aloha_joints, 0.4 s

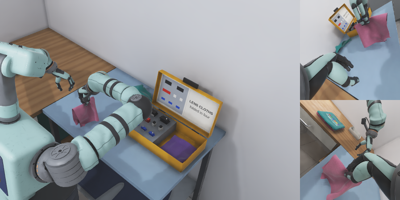R joints 103 28 -88 92 113 -45 5, 433 131 948, 0 0 -100, 4 100 0, 0, tips 13 34 103, 16 47 104, 4 46 104. L joints 62 95 -70 113 116 -38 -4, 461 317 912, -5 -6 -100, -77 64 0, 29, tips 12 -19 104, 18 -60 105, 3 -60 105. Torso joints 227. Base. Camera -219 -754 1910, 60 47 -65, 65 -76 6
[1.087, 1.663, -1.223, 1.979, 2.017, -0.671, -0.072, 0.35, 0.012, -0.019, 0.104, 0.018, -0.060, 0.105, 0.003, -0.060, 0.105, 1.799, 0.495, -1.540, 1.603, 1.970, -0.782, 0.081, 0.00, 0.013, 0.034, 0.103, 0.016, 0.047, 0.104, 0.004, 0.046, 0.104, 0.227, 0.000, 0.000, 0.000]

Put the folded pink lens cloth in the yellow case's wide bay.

[1.087, 1.663, -1.223, 1.979, 2.017, -0.671, -0.072, 0.36, 0.013, -0.019, 0.104, 0.018, -0.060, 0.105, 0.003, -0.060, 0.105, 1.859, 0.685, -1.631, 1.824, 1.774, -0.689, 0.397, 0.01, 0.015, 0.052, 0.094, 0.017, 0.034, 0.099, 0.004, 0.042, 0.102, 0.227, 0.000, 0.000, 0.000]
